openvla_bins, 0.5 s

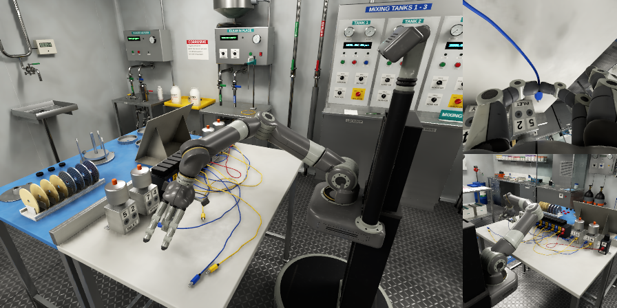R -221 255 897, -37 91 17, -12 14 -98, 0, tips 0 -14 158, 30 95 176, 0 9 160, -30 97 176. Base. Camera 668, -2 -91 -42

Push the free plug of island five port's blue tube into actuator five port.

79 134 132 113 181 148 0 128 128 128 128 128 128 128 128 128 128 128 128 128 128 128
